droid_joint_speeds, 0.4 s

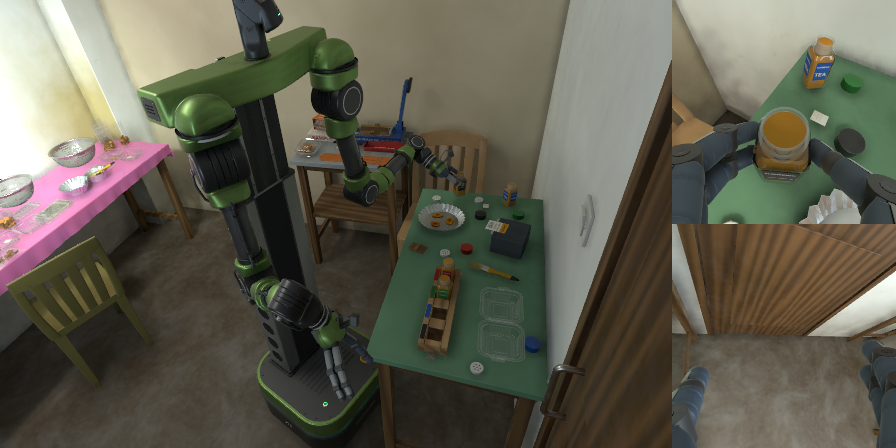R joints 20 0 129 37 -112 51, 525 -298 242, 69 -13 -72, 27 -87 41, 126, tips 0 -75 146, 12 74 147, -12 74 147. L joints 89 5 94 61 -95 36, 258 709 116, 53 55 -65, 72 -69 0, 37, tips 0 26 144, 12 -28 147, -12 -28 147. Torso joints 657. Base. Camera 918 -687 1091, -57 56 -61, 76 64 -11

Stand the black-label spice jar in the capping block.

[0.00, 0.00, 0.00, 0.00, 0.00, 0.00, 0.00, 0.000, 0.000, 0.000, 0.000, 0.000, 0.000, 0.000, 0.000, 0.000, -0.35, -0.19, 0.54, -0.03, 0.01, 0.41, 0.83, 0.000, 0.000, 0.000, 0.000, 0.000, 0.000, 0.000, 0.000, 0.000, 0.000, 0.000, 0.000, 0.000]
